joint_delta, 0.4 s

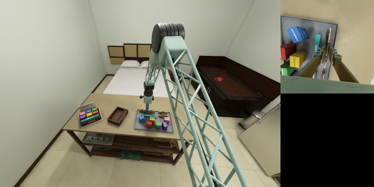R joints -15 54 101 0 25 -73, 800 199 853, 0 0 -100, 100 -3 0, 17. Torso joints 223. Camera 66 217 1665, 79 7 -61, 8 -100 0

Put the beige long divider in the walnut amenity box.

R500500500500500500483
